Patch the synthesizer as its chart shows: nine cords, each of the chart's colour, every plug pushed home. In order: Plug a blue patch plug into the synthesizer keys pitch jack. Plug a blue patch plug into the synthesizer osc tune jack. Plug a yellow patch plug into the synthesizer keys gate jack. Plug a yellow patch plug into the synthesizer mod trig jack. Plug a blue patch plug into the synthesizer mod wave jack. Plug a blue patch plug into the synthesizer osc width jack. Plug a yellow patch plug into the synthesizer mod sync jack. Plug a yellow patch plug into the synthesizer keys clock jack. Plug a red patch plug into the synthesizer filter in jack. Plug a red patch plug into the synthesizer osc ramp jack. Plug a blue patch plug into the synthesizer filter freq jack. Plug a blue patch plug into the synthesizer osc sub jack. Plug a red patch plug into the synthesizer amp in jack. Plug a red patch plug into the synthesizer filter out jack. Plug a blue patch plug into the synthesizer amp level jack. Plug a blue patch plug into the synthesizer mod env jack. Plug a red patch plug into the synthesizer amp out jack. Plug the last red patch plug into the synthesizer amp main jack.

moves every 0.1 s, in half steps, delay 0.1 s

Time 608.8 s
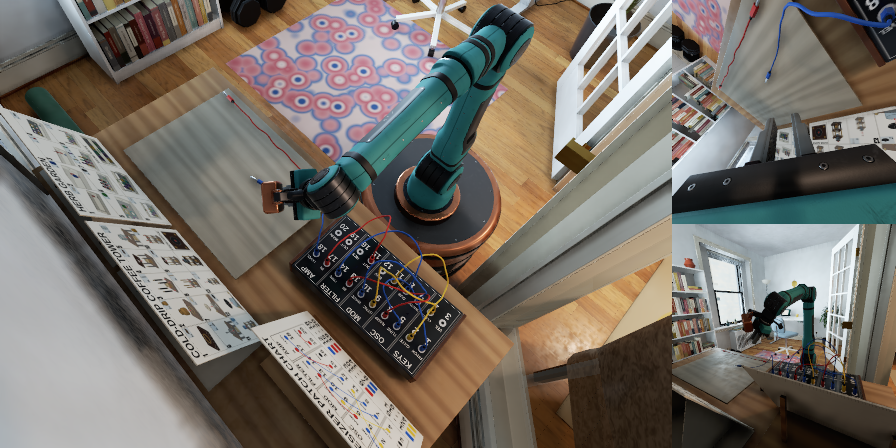C563 R480721382448575541497546411021

R429524637455548582500
R432544630456542573500
R440562619460534560500
R450582595469526540500
R463596575478518524500
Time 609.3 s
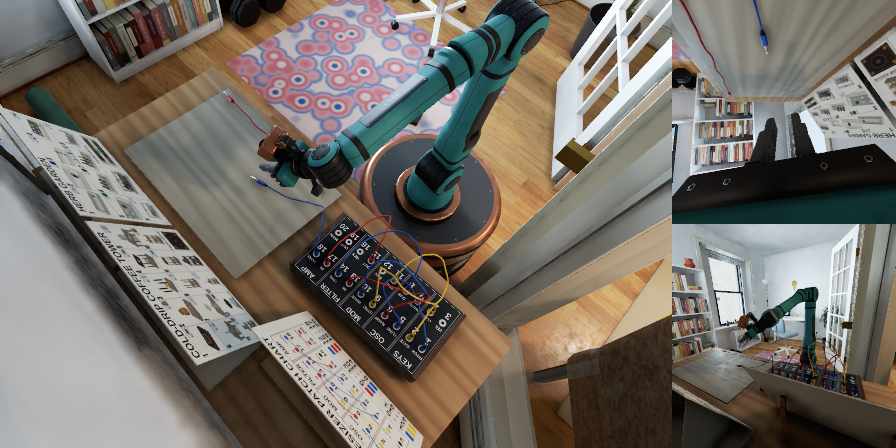C563 R466731409427555540454504411021

R473608552489512510500
R482612538496508500500
R487608526500506496500
R492600521500506493500
R495578515500504493500
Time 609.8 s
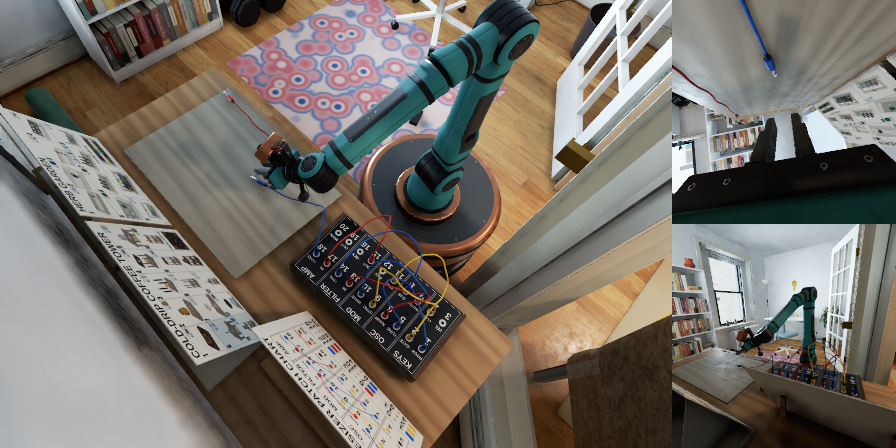C563 R461756418429556543447498415021

R497554511
R500526507
hold
hold
hold
R502514499
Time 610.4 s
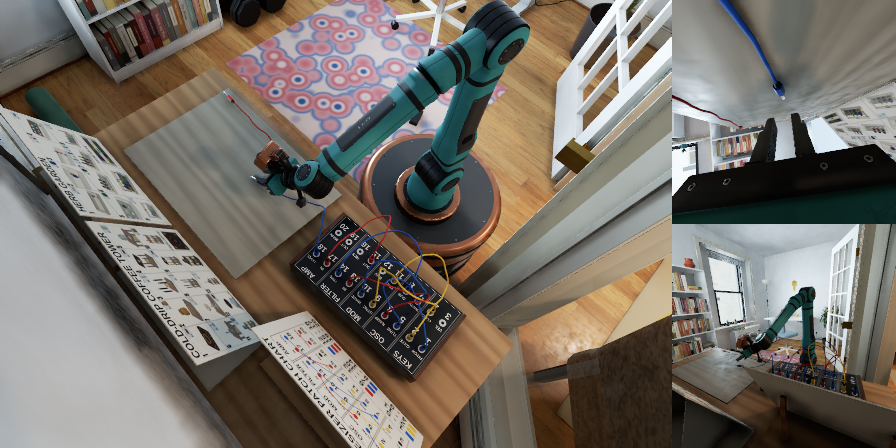C563 R460763419431557544447499415021

R502530496502498499500
R502546496
R502550496500498500500
R502544499
R503530501
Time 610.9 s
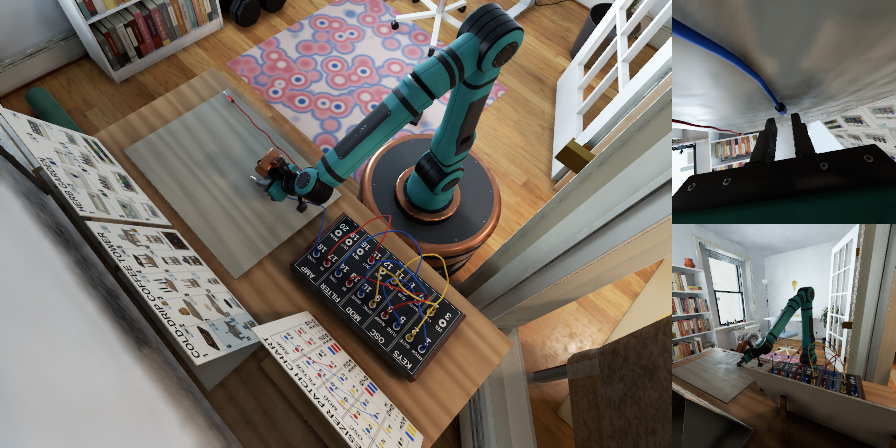C563 R460772418430557543447500415021

R503514501
R503504501
R503500501500500500479
hold
hold
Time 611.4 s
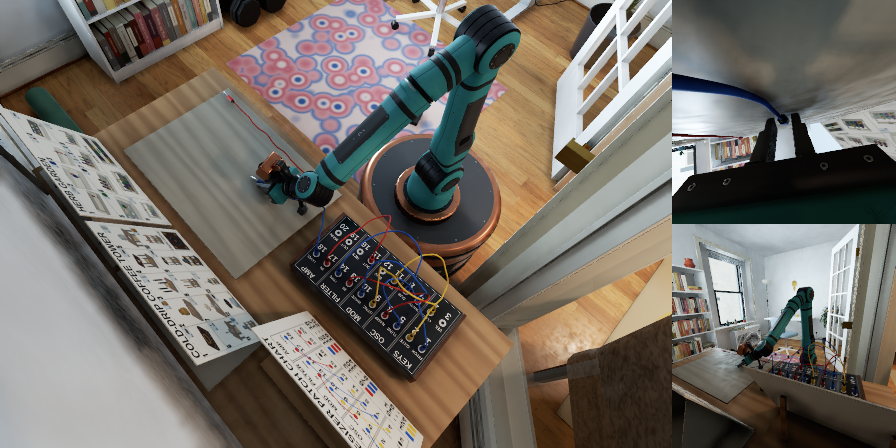C563 R460774418430557543447500415012

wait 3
R500490500
R502476499
R505446497498498501500
R510414494499496503500
R519380486500490507500
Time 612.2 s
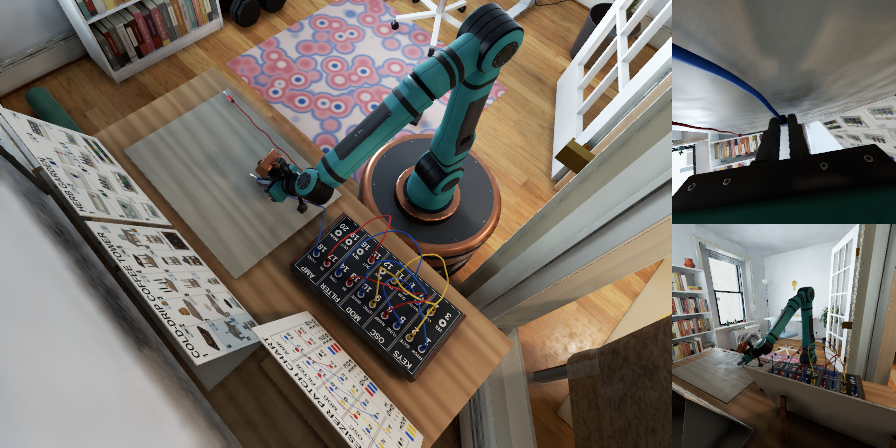C563 R460769418430557542448500415012

R529362478500484512500
R537350469503478512500
R545350462509472509500
R556360452522460500500
R567372439536448493500
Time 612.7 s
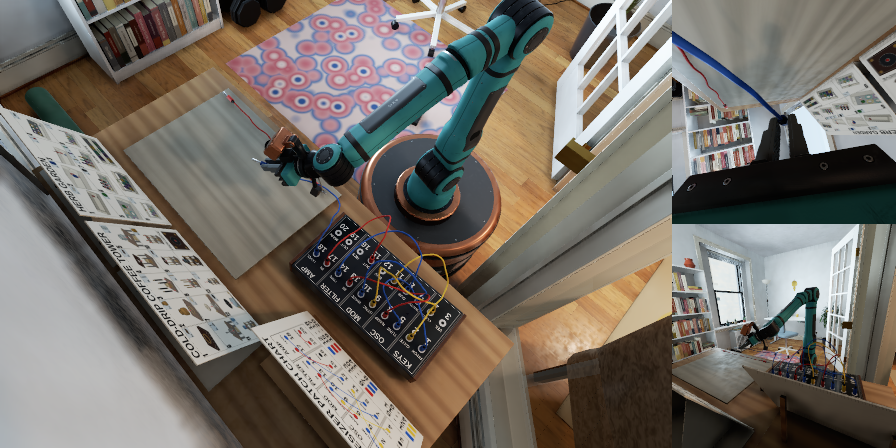C563 R469735410420551531465502406012

R578392433550436486500
R582410428559430482500
R583428427566426483500
R582440425567424484500
R581448427569422487500
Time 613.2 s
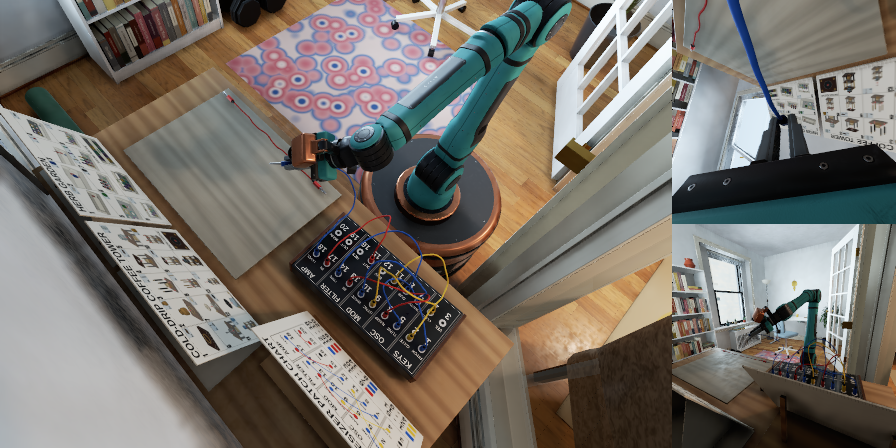C563 R487715395415552510518547413012

R580452429568422489500
R581456432568422495500
R580460433565422498500
R582466433566420502500
R581470432565420504500
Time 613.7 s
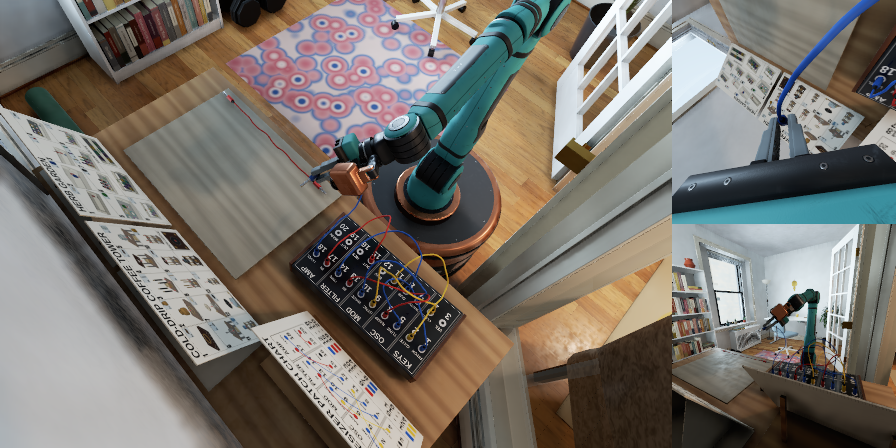C563 R503706380417555490555576465012

R581476433564420508500
R580480434564420511500
R579484436563418515500
R580486436561418518500
R580490438561418521500
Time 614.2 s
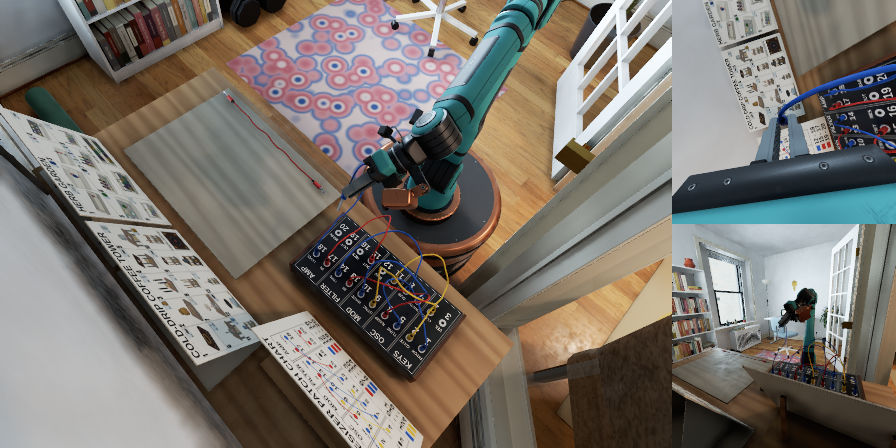C563 R522701364426559468542578546012

R581492437560418524500
R579496437557418528500
R579498437555416529500
R577506438554416529500
R572520443553418530500
